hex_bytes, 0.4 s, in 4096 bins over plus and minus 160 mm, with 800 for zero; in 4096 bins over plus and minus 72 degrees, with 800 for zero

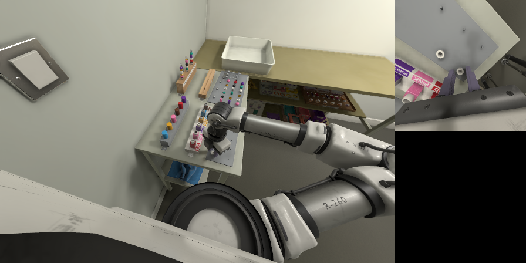R 70 512 282, 0 100 -1, 57 -1 -82, 26. Camera 543, 0 79 61, 100 0 0

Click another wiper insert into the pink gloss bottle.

8037F680E806803806F1F
